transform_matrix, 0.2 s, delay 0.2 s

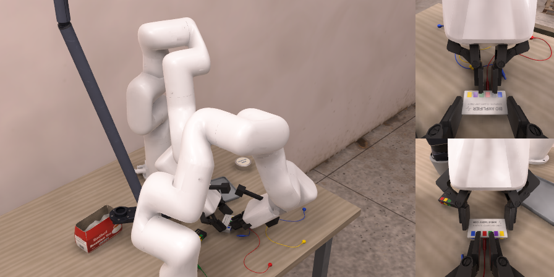R 283 -7 31, -68 33 -66, 44 90 0, 14. L 237 21 26, 64 -31 -71, -44 -90 0, 69. Camera -12 -1328 1215, 12 83 -54, 99 -15 -1
right matrix: -0.589 0.441 -0.677 0.283 0.288 0.898 0.334 -0.007 0.755 0.002 -0.655 0.031; gripper: 0.014
left matrix: 0.634 -0.440 0.636 0.237 -0.311 -0.898 -0.311 0.021 0.708 -0.001 -0.706 0.026; gripper: 0.069

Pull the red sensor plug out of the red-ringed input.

right matrix: -0.589 0.441 -0.677 0.283 0.288 0.897 0.334 -0.007 0.755 0.002 -0.656 0.031; gripper: 0.000
left gripper: 0.060
